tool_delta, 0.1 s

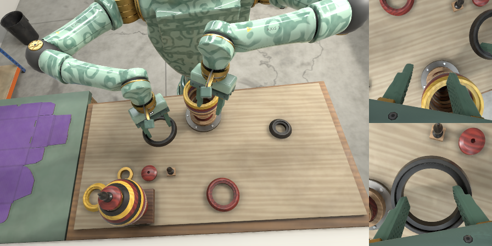R -162 675 307, 10 98 -19, -87 0 -50, 65. L 10 575 326, -12 97 -22, -86 1 50, 51. Base. Camera 1679, -10 90 43, 99 11 0

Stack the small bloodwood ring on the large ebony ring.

R510489455501499496503 L532466529501504497477 B500500500
